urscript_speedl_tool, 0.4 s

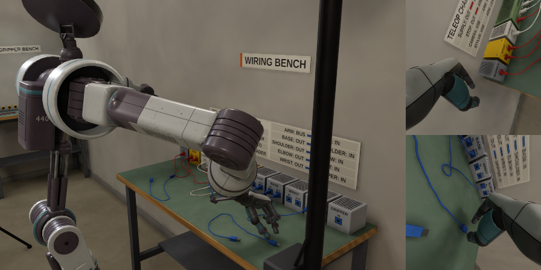R 230 689 1182, 41 82 -41, 73 -2 69, 14, tips 21 33 153, 23 82 155, 9 54 93. L -217 537 2162, -2 92 38, -100 0 -5, 14, tips 21 -34 153, 23 -83 155, 9 -54 93. Base. Camera 739, 0 27 96, 100 2 0

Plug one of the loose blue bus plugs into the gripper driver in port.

speedl(in_tool([0.014, 0.000, 0.020, 0.00, 0.00, 0.00]), a=5) # right
rq_move(224) # right
set_thumb([0.000, 0.000, 0.000]) # right
set_index([0.000, 0.000, 0.000]) # right
set_middle([0.000, 0.000, 0.000]) # right
speedl(in_tool([0.000, -0.001, 0.001, 0.00, 0.00, 0.00]), a=5) # left
rq_move(225) # left
set_thumb([0.000, 0.000, 0.000]) # left
set_index([0.000, 0.000, 0.000]) # left
set_middle([0.000, 0.000, 0.000]) # left
set_base([0.000, 0.000, 0.000])
